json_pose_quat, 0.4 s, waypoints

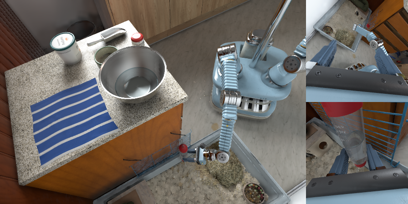R 705 -326 207, 14 -90 -40, -98 -9 -16, 45. L 357 277 732, 57 -61 -56, -47 -79 39, 94. Camera 1038 -316 1402, -47 -23 -85, -29 95 -10
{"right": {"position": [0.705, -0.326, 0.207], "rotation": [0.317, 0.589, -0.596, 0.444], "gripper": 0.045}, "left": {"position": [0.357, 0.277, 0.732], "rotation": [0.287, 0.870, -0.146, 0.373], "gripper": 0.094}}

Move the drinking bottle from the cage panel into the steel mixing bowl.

{"right": {"position": [0.683, -0.306, 0.207], "rotation": [0.320, 0.593, -0.598, 0.434], "gripper": 0.035}, "left": {"rotation": [0.287, 0.870, -0.146, 0.374]}}
